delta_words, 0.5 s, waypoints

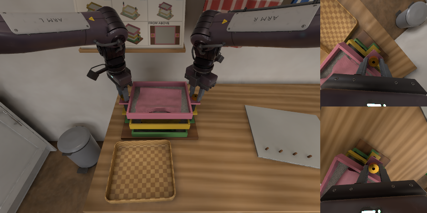R 150 405 436, 0 100 0, 65 0 -76, 29. L -154 404 437, 0 100 0, -65 0 76, 33. Base. Head 0 47. Camera 593, 0 73 68, 100 0 0

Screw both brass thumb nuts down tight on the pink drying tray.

R right 0 cw 10 close 12 L down 1 cw 10 close 16 B500500500
